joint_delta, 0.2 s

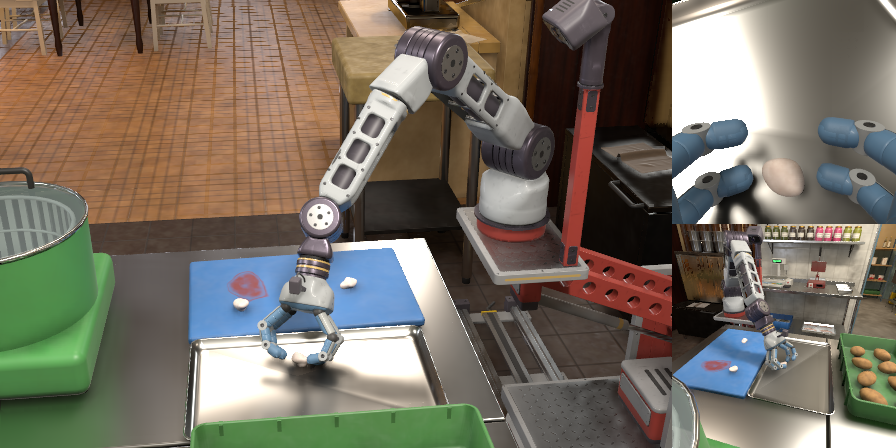R joints -39 46 89 58 19 10, 831 537 921, 25 56 -79, 92 -39 1, 46, tips 18 -31 131, 18 31 131, -18 31 131, -18 -31 131. Torso joints 407. Camera 900 1768 1776, -10 -90 -43, -99 12 -1

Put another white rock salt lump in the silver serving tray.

R508472504441510568501t500500499i500500500m500500500r500500500
